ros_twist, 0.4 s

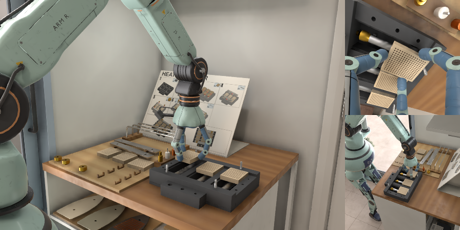R 501 -71 68, 0 0 -100, 100 -6 0, 58, tips 0 -35 146, 33 19 146, -34 18 146. Base. Camera -246 -577 405, 77 59 -24, 61 -79 2

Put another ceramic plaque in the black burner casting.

twist: {linear: {x: -0.002, y: 0.002, z: -0.016}, angular: {x: -0.03, y: -0.01, z: 0.06}}
gripper: {position: 0.043}
thumb: {thumb_x: 0.000, thumb_y: 0.000, thumb_z: 0.000}
index: {index_x: 0.000, index_y: 0.000, index_z: 0.000}
middle: {middle_x: 0.004, middle_y: 0.002, middle_z: 0.000}
cmd_vel: {linear: {x: 0.000, y: 0.000}, angular: {z: 0.000}}
